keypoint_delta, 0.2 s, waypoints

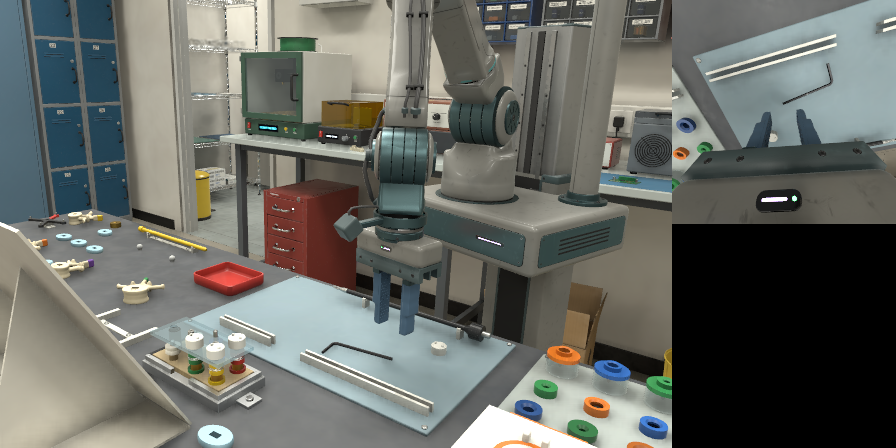R 85 323 681, -1 100 0, -67 0 74, 36. Camera 385, 0 27 96, 100 -2 0

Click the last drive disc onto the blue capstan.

R545507514499500499502501501
